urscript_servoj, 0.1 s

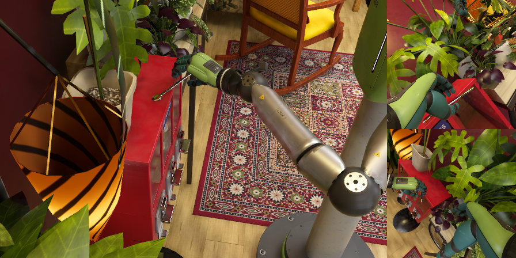R joints 103 45 -66 115 81 -96 55, 485 -140 1258, 0 0 -100, 98 21 0, 96, tips 15 -12 123, 21 106 124, 4 106 125, -13 107 122, -28 104 102. L joints 58 46 -68 113 14 -30 56, 602 48 1069, 54 -41 -74, -59 45 -68, 24, tips 15 -27 124, 21 -66 125, 4 -66 125, -13 -66 122, -28 -68 109. Camera 589 981 1739, -1 -73 -68, -100 -2 3
servoj([1.7935, 0.7891, -1.1536, 2.0026, 1.4103, -1.6743, 0.9661]) # right
rq_move(0) # right
set_thumb([0.015, -0.012, 0.123]) # right
set_index([0.021, 0.106, 0.124]) # right
set_middle([0.004, 0.106, 0.125]) # right
set_ring([-0.013, 0.107, 0.122]) # right
set_little([-0.028, 0.104, 0.102]) # right
servoj([1.0186, 0.8089, -1.1885, 1.9741, 0.2458, -0.5161, 0.9814]) # left
rq_move(192) # left
set_thumb([0.015, -0.027, 0.124]) # left
set_index([0.021, -0.066, 0.125]) # left
set_middle([0.004, -0.066, 0.125]) # left
set_ring([-0.013, -0.066, 0.122]) # left
set_little([-0.028, -0.068, 0.109]) # left

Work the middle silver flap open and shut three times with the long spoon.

servoj([1.7940, 0.7884, -1.1538, 2.0025, 1.4103, -1.6751, 0.9663]) # right
servoj([0.7707, 0.7565, -0.9917, 1.9549, -0.0531, -0.3825, 1.0660]) # left
set_middle([0.004, -0.067, 0.126]) # left
set_little([-0.028, -0.069, 0.109]) # left
